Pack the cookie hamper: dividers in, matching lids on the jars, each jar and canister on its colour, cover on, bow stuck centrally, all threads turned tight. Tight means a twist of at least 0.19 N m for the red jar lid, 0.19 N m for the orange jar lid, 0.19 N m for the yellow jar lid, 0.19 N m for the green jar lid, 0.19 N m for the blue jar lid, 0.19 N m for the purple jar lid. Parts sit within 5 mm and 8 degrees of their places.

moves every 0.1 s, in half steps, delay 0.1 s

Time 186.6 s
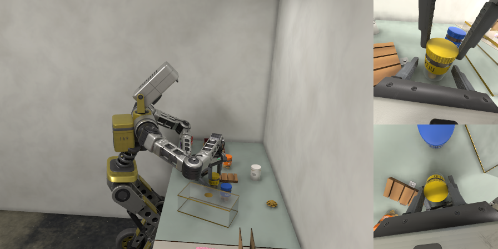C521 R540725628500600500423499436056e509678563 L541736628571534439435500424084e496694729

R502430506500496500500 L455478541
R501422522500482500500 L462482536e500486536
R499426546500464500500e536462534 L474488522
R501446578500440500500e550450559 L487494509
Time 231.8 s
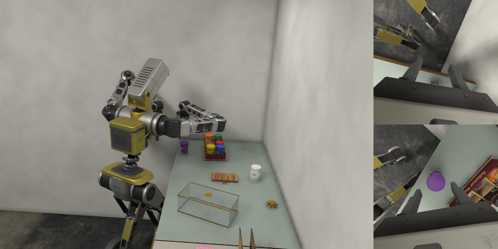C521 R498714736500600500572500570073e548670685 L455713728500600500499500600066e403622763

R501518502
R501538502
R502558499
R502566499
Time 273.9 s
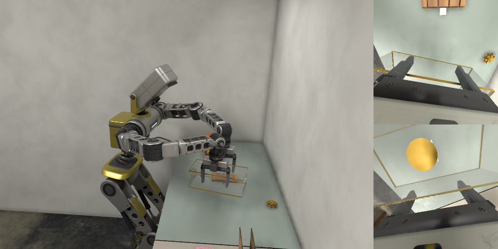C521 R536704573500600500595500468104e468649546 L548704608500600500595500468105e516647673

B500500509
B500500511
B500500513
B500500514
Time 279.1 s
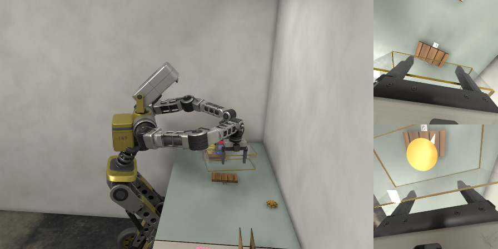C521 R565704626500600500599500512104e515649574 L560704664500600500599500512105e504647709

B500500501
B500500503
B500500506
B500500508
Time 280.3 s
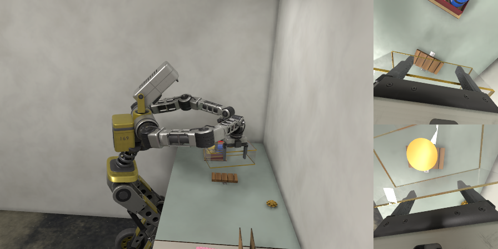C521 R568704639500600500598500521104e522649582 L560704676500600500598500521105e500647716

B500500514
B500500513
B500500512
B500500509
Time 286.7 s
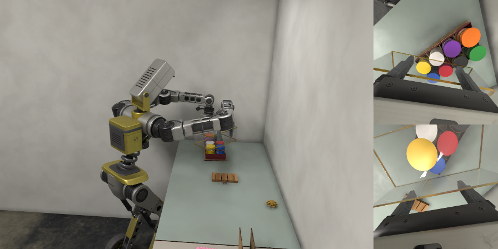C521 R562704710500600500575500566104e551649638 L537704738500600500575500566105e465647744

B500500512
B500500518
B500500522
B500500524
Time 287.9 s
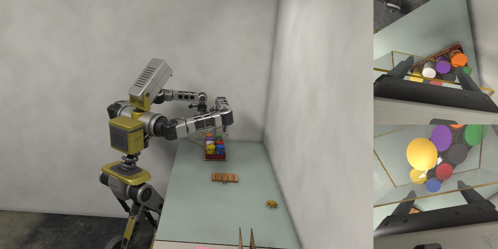C521 R555704727500600500566500575104e553649655 L527704752500600500566500575105e455647748

L503500497
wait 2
R500500500500500500500 L500500500
E490500
E465500
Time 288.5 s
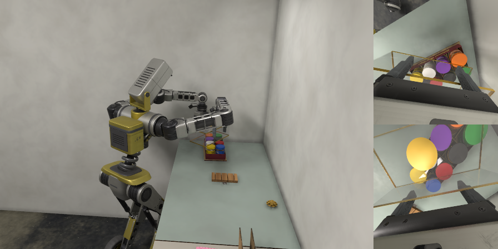C521 R555704727500600500566500575104e553649654 L527704752500600500566500575105e455647748

E434500
E414500
E414500
E438500
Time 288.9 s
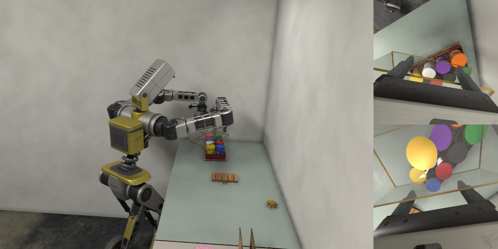C521 R555704727500600500566500575104e553649654 L527704752500600500566500575105e455647748

hold
hold
hold
hold
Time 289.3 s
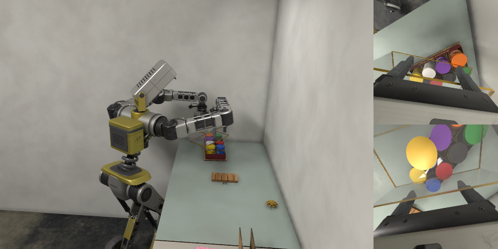C521 R555704727500600500566500575104e553649654 L527704752500600500566500575105e455647748

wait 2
R503500505500494500500 L501498496500494500500
R509500511500486500500 L502500494500486500500
R517500520500476500500 L503500490500476500500
R523500526500466500500 L504500489500466500500
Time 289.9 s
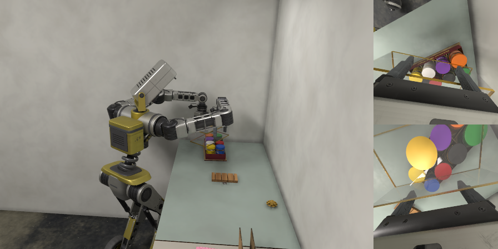C521 R557704728500600500562500578104e553649655 L527704751500600500562500578105e455647748

R526500531500460500500 L505500485500460500500
R525500533500458500500 L507500483501458498500
R525500535500458500500 L509500484501458498500
R522500536500458500500 L512500483500458500500
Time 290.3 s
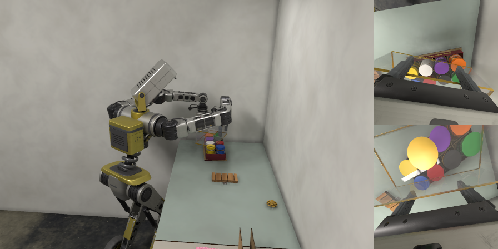C521 R562704734500600500538500592104e552651662 L527704749500600500538500592105e455647747

R521502534500460500500 L512500483500460500500
R515502532500462500500 L514500483500462500500
R511500524500472500500 L512500489500472500500e512500476
R505500516500482500500 L509500492500482500500
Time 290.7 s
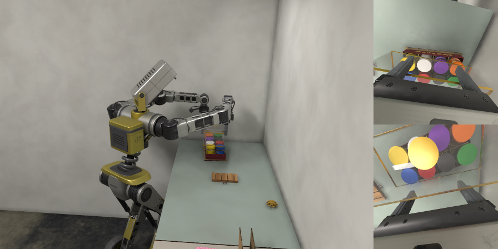C521 R567704741500600500509500600104e549652671 L530705745500600500509500600105e458648743

L505498497500490500500
hold
R497500501500498500500
hold
hold
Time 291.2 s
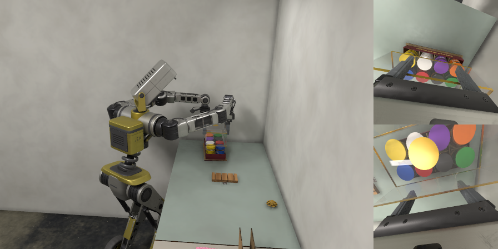C521 R569705743500600500501500600104e547653674 L531705744500600500501500600105e459648741

R497502501 L500502500
R497504501 L499504502
R499508504e497496501 L499508502
R499510504502500501500 L499510502
R499508502 L499510502
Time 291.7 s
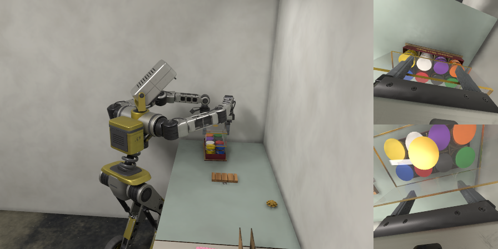C521 R569706743500600500501500600104e547653674 L531706744500600500501500600105e459648741

R499510502 L499510502502500501500
R501510503 L499510502
R500510500 L499510502
R500510500 L498510499
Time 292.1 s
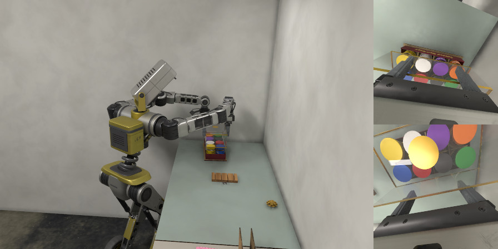C521 R569708744500600501501499600104e547654674 L530708745500600501501499600104e459649742

R500510500 L498510499
R500510500 L499510502
R500510500 L499510502
R500510500 L500510500
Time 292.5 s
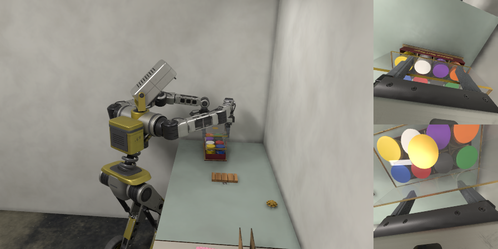C521 R569710744500600501501499600104e547655674 L530710745500600501501499600105e458650742

R500510500 L500510500
R500510500 L498510499
R502510501 L498510499
R502510501 L500510500
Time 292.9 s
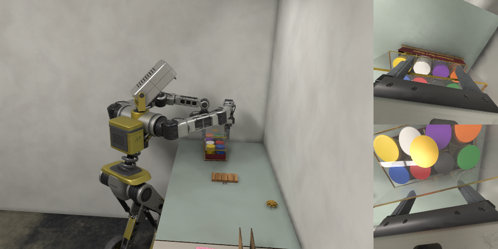C521 R569712744500600501501499600104e548656674 L530713745500600501501499600105e458651743

R500510500 L500510500
R501510498 L500510500
R503510499 L500510500
R500510500 L500510500
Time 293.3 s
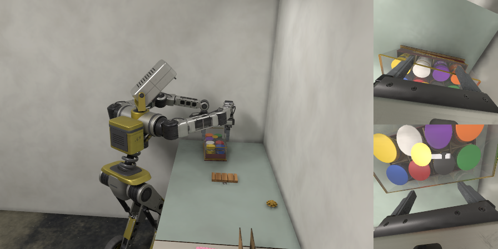C521 R569714744500600501501499600104e548657674 L530715745500600501501499600105e458652743

R500510500 L500508500
R500508500 L499508502
R500506500 L500506500
hold
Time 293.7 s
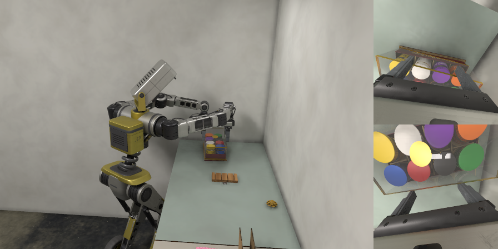C521 R569717744500600501501499600104e548658674 L530717745500600501501499600105e458653743

hold
L500500500
hold
R500496500 L500496500
R500476500496500499500 L501476498496500499500
R501460498492500500500 L501460498490500499500
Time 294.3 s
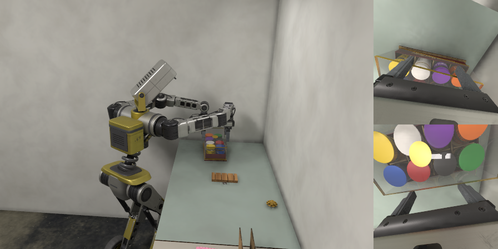C521 R569717744500600501501499600104e548658674 L530717745500600501501499600105e458653743

R499472497489500501500 L501474498489500501500
R499498497487500500500 L501498498489500501500
R501514498487500500500 L501512496489500501500
R499516497490500499500 L501514498490498499500
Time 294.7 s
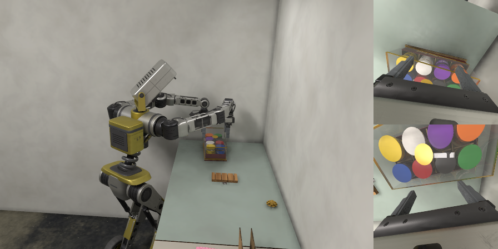C521 R569711743500600494501506600104e545656679 L530712744500600494501506600105e458653744

R499512496494500500500
R501504498 L500502500498500499500
hold
hold
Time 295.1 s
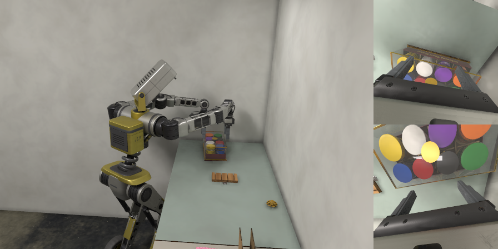C521 R569714743500599489501511599104e543657681 L530714744500599489500511599105e458654744

hold
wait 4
R504500501 L496500501
R508500500 L492500500
R511500499 L489500501
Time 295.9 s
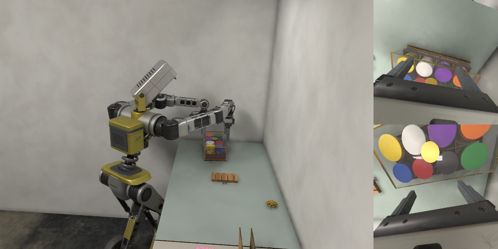C521 R570714743500599489501511599104e543657682 L530714744500599489500511599105e458654745

R511500499 L490500499
R506500500 L494498500
hold
L500500500
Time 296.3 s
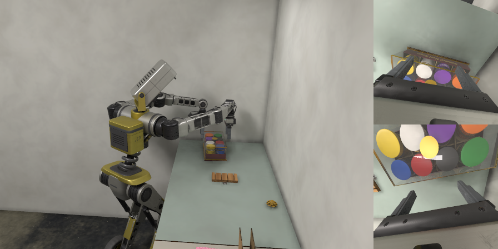C521 R571714743500599489501511599104e543658683 L528714744500599489500511599105e456653748

hold
R500498500
R502492494 L500494500
R505488483500504500500 L500486500e502484494
R511484459500514500500 L500482500e502484494
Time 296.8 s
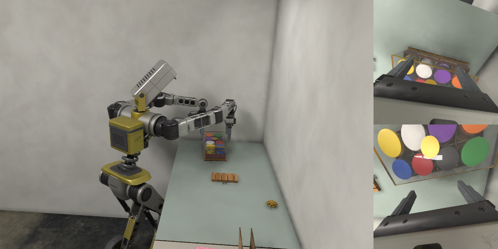C521 R572713742500599489501511599104e543657682 L528713744500599489500511599105e456653748

R517484432500522500500e538478424 L500484500
R523490407503530499500 L500490500
R527496391503536499500
R530500384502538501500
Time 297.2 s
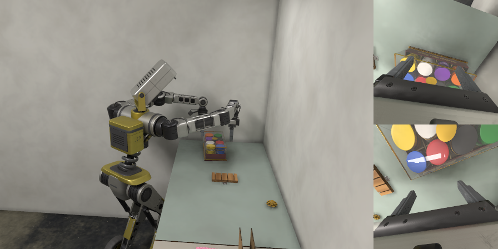C521 R576710725499600490520510598104e551653666 L528710744500599489500511599105e456650747

R528500383502538501500
R528498383502536501500
R530500384502536501460
R530500384503538499460e491506395
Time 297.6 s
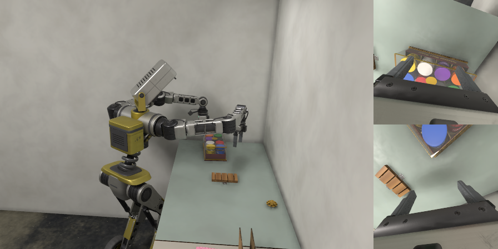C521 R582710700496600493547508588104e556655640 L528710744500599489500511599105e456650747

R530500384501538498460e483504400
R528500383501538498489
R530502384500538500500
R530500382502536501500
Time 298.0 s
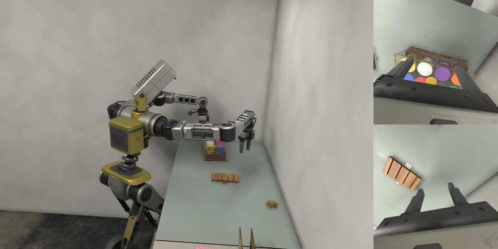C521 R589710674496600496570506571060e552657618 L528710744500599489500511599105e456650747

R530500382501536498500
R530500384501538498500
R530500384501538498500
R530500384501538498500
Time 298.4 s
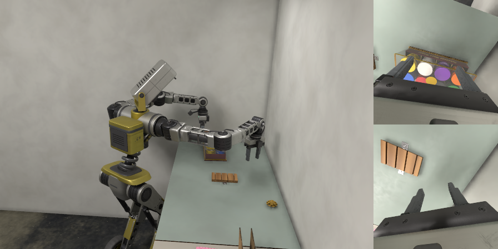C521 R596710648496600498588504548060e546661602 L528710744500599489500511599105e456650747

R528502383499538497500
R530502384499536497500
R530506384501536498500
R530520382501538496500
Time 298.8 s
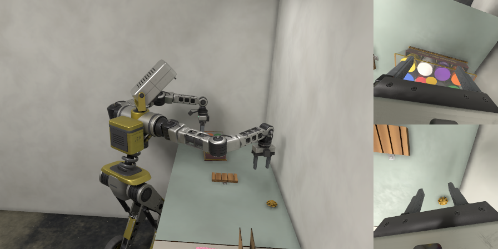C521 R602710622497600500598503522060e539664593 L528710744500599489500511599105e456650747

R530538384499538496500e488512490
R529554394499534497500
R525564407499530497500
R517554432499520497500
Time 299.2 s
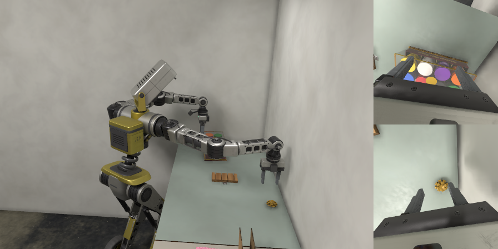C521 R609719598499600501600501494060e537666591 L528710744500599489500511599105e456650747

R511534459499512497500
R507516483498506499500
hold
hold
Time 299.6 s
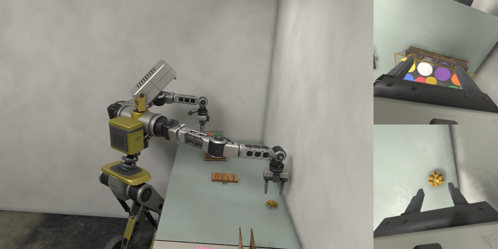C521 R611726590500600500599500485060e539665593 L528710744500599489500511599105e456650747

R500500500
R500502500 L498500499
R502520501 L487500496502500501500
R501540503 L473498494504500501500
R501560504 L448498492506500500500
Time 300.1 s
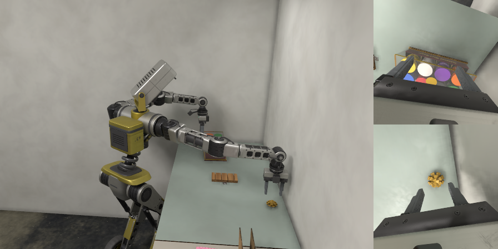C521 R611728590500600500599500486060e539665593 L527710743500599489500511599105e455649748

R501572503 L424500489508500500500
R500556500 L411506489510500501500
R501532498 L408512486510500501500e439456540
R501514498 L426514490506500500500e454466526
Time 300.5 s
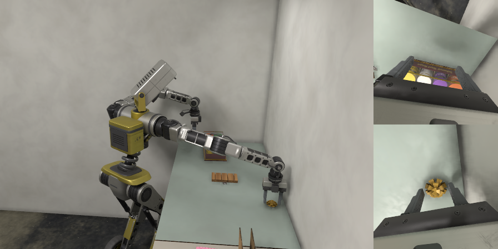C521 R611741590500600499599500486060e542665597 L512711741500600496500504600105e443640759

L452514493504500501500
L476510495
hold
L500500500500502500500
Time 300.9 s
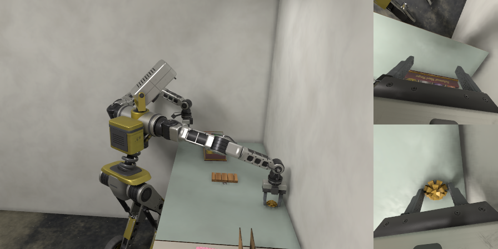C521 R611743590500600500599500486060e543665598 L500713740500600500500500600105e436635763

R500500500500500500497 L500500500
R500500500500500500496
L500500500
R500500500500500500497
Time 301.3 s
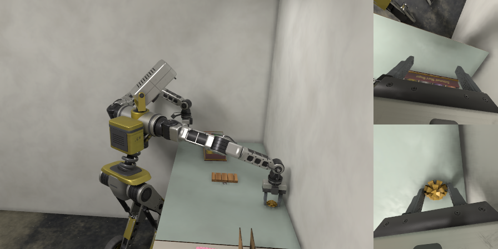C521 R611743590500600500599500486056e543665598 L500713740500600500501500600105e436635763

hold
R500500500500500500497
hold
hold
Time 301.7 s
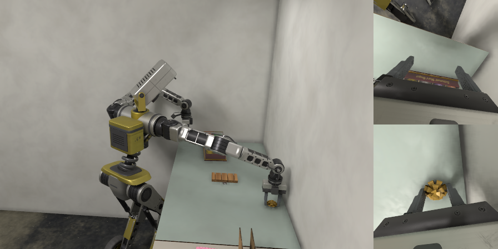C521 R611743590500600500599500486052e543665598 L500713740500600500501500600105e436635763

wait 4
R500500500500500500497
R500500500500500500496
R500500500500500500509
R500500500500500500497
R500500500500500500496
R500500500500500500509
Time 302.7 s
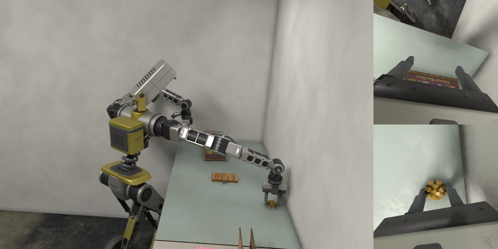C521 R611743590500600500599500486049e543665598 L500713740500600500501500600105e436635763

R500500500500500500497
hold
R500500500500500500509
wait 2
R500500500500500500497
R500500500500500500496
R500500500500500500509
R500500500500500500497
R500500500500500500496
R500500500500500500509
hold
R498496506500500500497
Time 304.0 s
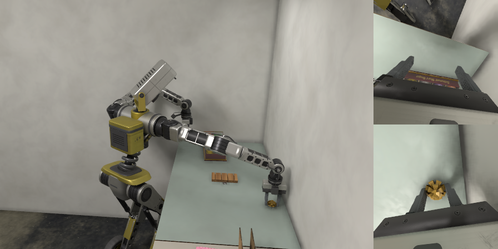C521 R611743590500600500599500486045e543665598 L500713740500600500501500600105e436635763

R495488517
R487472534
R476450557502500501509
R469428580
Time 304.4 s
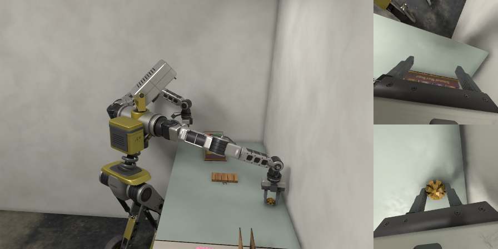C521 R610740594500600500599500486045e540665594 L500713740500600500501500600105e436635763

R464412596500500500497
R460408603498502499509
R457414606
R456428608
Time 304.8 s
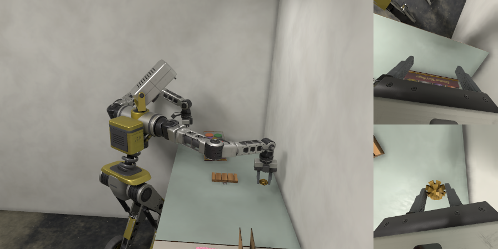C521 R602722614501600500599499485045e534666588 L500713740500600500501500600105e436635763

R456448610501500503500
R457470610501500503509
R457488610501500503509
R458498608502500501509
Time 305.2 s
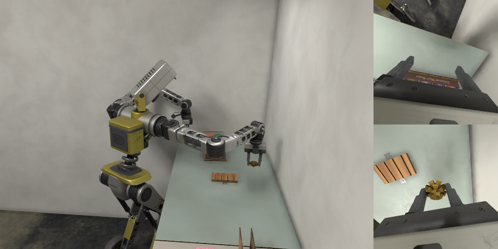C521 R593710637501600500599499484048e538664591 L500713740500600500501500600105e436635763

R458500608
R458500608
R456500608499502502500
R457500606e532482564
